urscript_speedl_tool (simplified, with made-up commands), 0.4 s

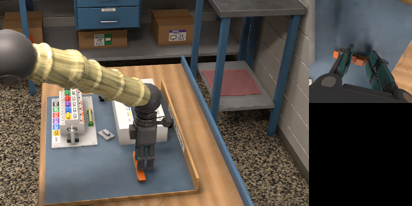R 6 996 1176, -1 100 -1, 17 -1 -99, 40. Camera 1050, 2 55 83, 100 -4 0

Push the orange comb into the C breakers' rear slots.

speedl(in_tool([-0.002, 0.001, 0.001, 0.00, 0.02, 0.00]), a=5)
rq_move(229)
